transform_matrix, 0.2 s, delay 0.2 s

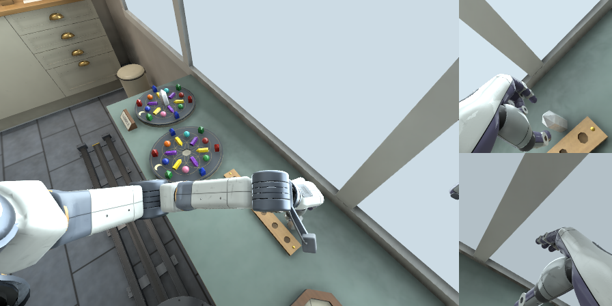R 641 -63 395, 0 0 -100, 100 0 0, 96, tips 15 -12 123, 21 106 124, 4 106 125, -13 107 122, -28 104 102. L 550 70 98, 7 -1 -100, -98 21 -7, 34, tips 15 -13 124, 15 -80 125, 6 -44 74, -10 -40 66, -21 -39 59. Camera 276 11 632, 35 49 -79, 81 -59 -1
right matrix: 0.000 1.000 0.000 0.641 1.000 0.000 0.000 -0.063 0.000 0.000 -1.000 0.395; gripper: 0.096; thumb: 0.015 -0.012 0.123; index: 0.021 0.106 0.124; middle: 0.004 0.106 0.125; ring: -0.013 0.107 0.122; little: -0.028 0.104 0.102
left matrix: -0.209 -0.976 0.065 0.550 -0.978 0.209 -0.008 0.070 -0.006 -0.065 -0.998 0.098; gripper: 0.034; thumb: 0.015 -0.013 0.124; index: 0.015 -0.080 0.125; middle: 0.006 -0.044 0.074; ring: -0.010 -0.040 0.066; little: -0.021 -0.039 0.059

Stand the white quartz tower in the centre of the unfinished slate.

left matrix: -0.209 -0.976 0.066 0.551 -0.978 0.208 -0.012 0.068 -0.002 -0.067 -0.998 0.088; gripper: 0.030; thumb: 0.015 -0.018 0.124; index: 0.015 -0.075 0.125; middle: 0.006 -0.044 0.073
